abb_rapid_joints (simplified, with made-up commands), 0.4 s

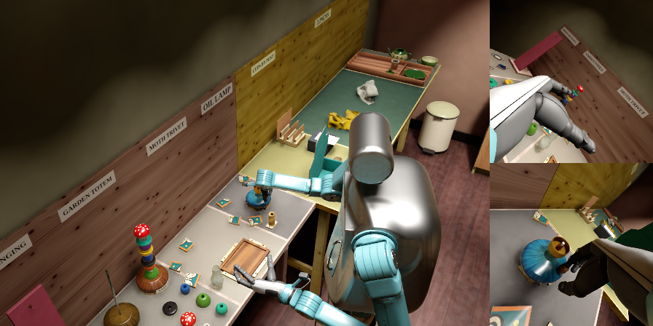R joints 16 23 -4 87 -15 -103 94, 410 -461 86, 0 -2 -100, -15 -99 2, 31, tips 15 24 125, 24 69 126, 6 70 125. L joints -23 14 -14 128 27 -6 71, 385 102 296, 51 -86 7, -86 -51 0, 96, tips 15 12 123, 21 -106 124, 4 -106 125. Torso joints 409. Base. Camera 238 1050 1458, 14 -78 -61, -99 -17 -1
T_ROB_R: MoveAbsJ [16.1,22.5,-4.0,87.1,-15.3,-103.2,93.7], v10, fine, tool0;
T_ROB_R: g_MoveTo 30.5;
T_ROB_R: Set_thumb [15.0,24.2,124.7];
T_ROB_R: Set_index [23.8,69.4,125.5];
T_ROB_R: Set_middle [6.0,70.1,124.8];
T_ROB_L: MoveAbsJ [-23.4,14.1,-14.2,128.2,27.4,-6.0,71.2], v10, fine, tool0;
T_ROB_L: g_MoveTo 96.0;
T_ROB_L: Set_thumb [15.1,11.9,123.1];
T_ROB_L: Set_index [21.2,-105.6,124.3];
T_ROB_L: Set_middle [4.1,-106.2,125.3];
Set_torso [409.3];
Set_base [0.0,0.0,0.0];

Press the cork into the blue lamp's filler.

T_ROB_R: MoveAbsJ [17.1,23.6,-2.6,87.4,-13.8,-104.0,91.5], v40, fine, tool0;
T_ROB_R: g_MoveTo 31.0;
T_ROB_R: Set_thumb [15.0,24.4,124.7];
T_ROB_R: Set_index [24.5,71.1,125.5];
T_ROB_R: Set_middle [6.1,70.0,124.9];
T_ROB_L: MoveAbsJ [-23.3,14.0,-14.2,128.2,27.4,-6.2,71.2], v10, fine, tool0;
Set_base [-0.2,-0.1,0.0];
